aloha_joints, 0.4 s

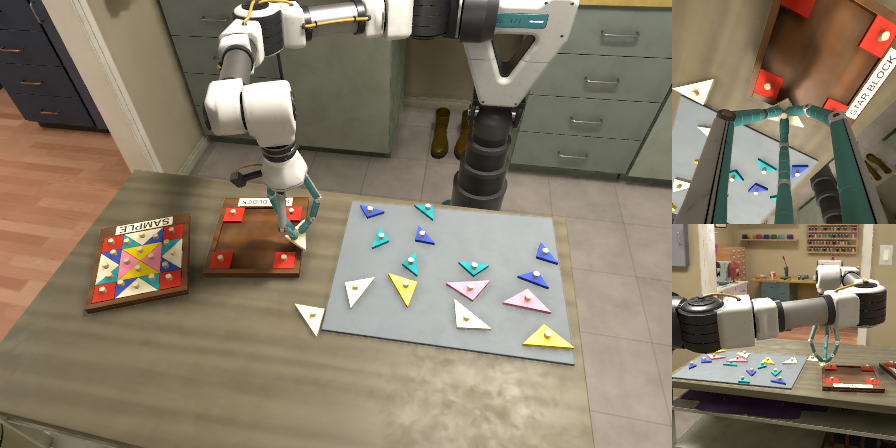R joints 105 65 -95 84 -87 95 15, 564 -397 62, 0 0 -100, -100 -6 0, 7, tips 0 -10 199, 8 5 199, -9 6 198. Torso joints 287. Base. Camera 1143 -126 758, -65 -21 -73, -23 97 -7
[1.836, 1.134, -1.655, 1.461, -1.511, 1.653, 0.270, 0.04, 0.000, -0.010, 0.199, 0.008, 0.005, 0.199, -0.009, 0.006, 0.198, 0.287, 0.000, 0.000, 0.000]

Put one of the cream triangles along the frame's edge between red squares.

[1.826, 1.210, -1.655, 1.498, -1.524, 1.648, 0.344, 0.00, 0.000, -0.004, 0.197, -0.001, 0.000, 0.195, 0.000, 0.001, 0.195, 0.287, 0.000, 0.000, 0.000]
